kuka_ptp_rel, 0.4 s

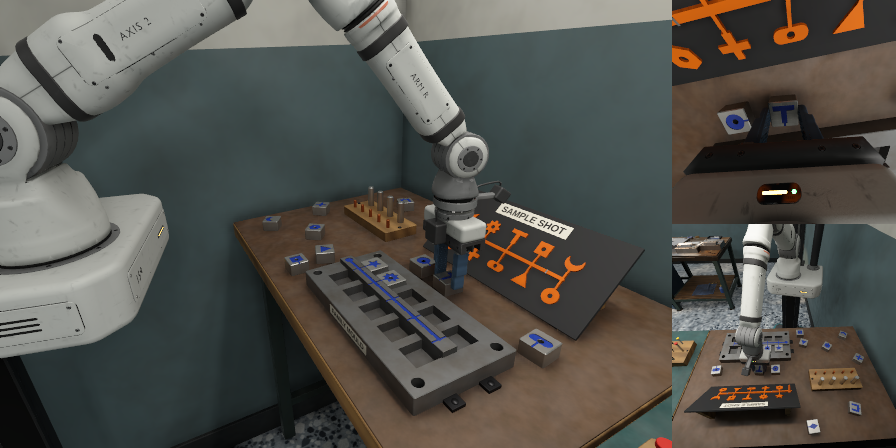R joints 2 56 87 1 37 -10, 667 -18 30, 0 1 -100, 14 -99 -1, 40. Torso joints 584. Base. Camera 352 -566 400, 18 90 -40, 98 -22 -4

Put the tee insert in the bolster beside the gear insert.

PTP_REL {A1 0.12, A2 -2.64, A3 1.61, A4 -0.08, A5 0.99, A6 -0.05}
GRIP(0.0)
